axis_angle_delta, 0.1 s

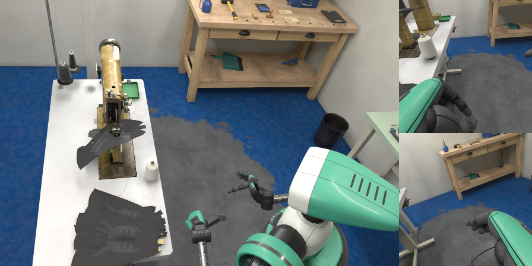R 368 -220 129, 74 21 -64, 28 -96 1, 96, tips 15 -12 123, 21 106 124, 4 106 125, -13 107 122, -28 104 102. L 343 21 85, -15 -48 -86, -95 31 -1, 1, tips 16 -35 124, 16 -57 125, 7 -45 65, -10 -42 58, -21 -41 52. Base. Camera 39 727 1367, 37 -60 -71, -75 -65 16

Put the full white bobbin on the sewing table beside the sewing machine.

right position: 0.1 -0.2 -0.1; rotation: 0.88 0.44 0.18 0.1; thumb: 0.0 0.0 0.0; index: 0.0 0.0 0.0; middle: 0.0 0.0 0.0; ring: 0.0 0.0 0.0; little: 0.0 0.0 0.0
left position: 0.0 -0.2 0.0; rotation: 0.98 0.20 -0.07 0.1; gripper: 0.0; thumb: 0.1 -0.8 -0.2; index: 0.1 0.5 -0.2; middle: 0.0 0.0 0.0; ring: 0.0 0.1 0.0; little: 0.0 0.0 0.0
base: 0.9 -2.4 1.6
